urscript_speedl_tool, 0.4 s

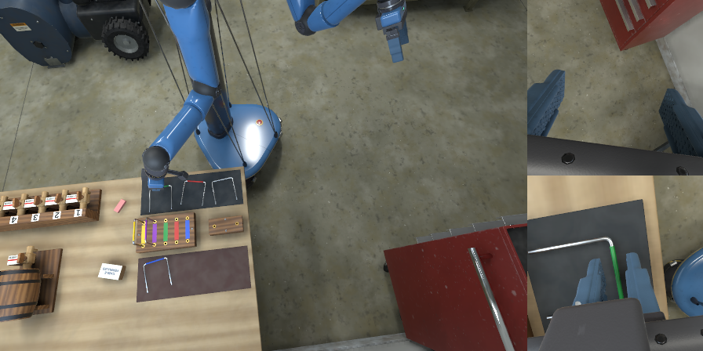R -395 934 314, -34 94 -5, -13 0 99, 24. L 416 613 641, 48 77 -42, -42 -21 -88, 94. Base. Camera 964, 0 94 35, 100 0 0

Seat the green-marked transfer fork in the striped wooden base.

speedl(in_tool([-0.012, 0.000, 0.032, 0.00, 0.00, 0.00]), a=5) # right
rq_move(191) # right
speedl(in_tool([0.000, 0.000, 0.000, 0.00, 0.00, 0.00]), a=5) # left
rq_move(0) # left
set_base([0.000, 0.000, 0.000])
